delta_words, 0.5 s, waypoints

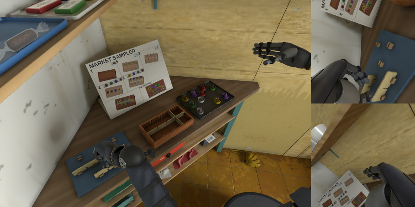R 375 325 565, -97 19 13, 13 0 99, 96, tips 15 -12 123, 21 106 124, 4 106 125, -13 107 122, -28 104 102. L -221 616 302, -52 83 -17, 44 9 -90, 16, tips 15 -31 124, 24 -62 125, 7 -62 125, -10 -40 66, -21 -40 59. Camera 693, -2 71 71, 100 3 0

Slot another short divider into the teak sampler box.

R right 0 L left 16 down 14 near 15 ccw 6 open 1t500501500i500499500m500500500r500500499l500500500
